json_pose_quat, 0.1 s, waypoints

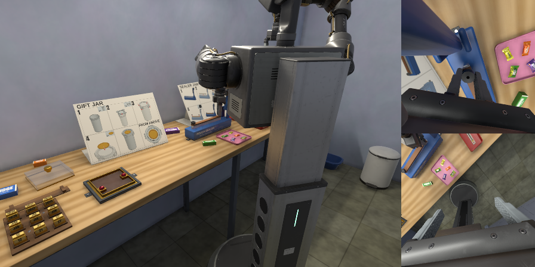R 353 -156 476, 0 0 -100, 0 -100 0, 110. L 627 39 105, 0 0 -100, -100 6 0, 26. Base. Camera -726 508 563, 89 -23 -39, -24 -97 1
{"right": {"position": [0.353, -0.156, 0.476], "rotation": [0.001, -1.000, 0.000, 0.000], "gripper": 0.110}, "left": {"position": [0.627, 0.039, 0.105], "rotation": [0.001, -0.685, 0.729, 0.001], "gripper": 0.026}, "base": [0.000, 0.000, 0.000]}

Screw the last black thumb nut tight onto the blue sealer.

{"left": {"position": [0.627, 0.038, 0.106], "rotation": [0.001, -0.776, 0.630, 0.001], "gripper": 0.037}}
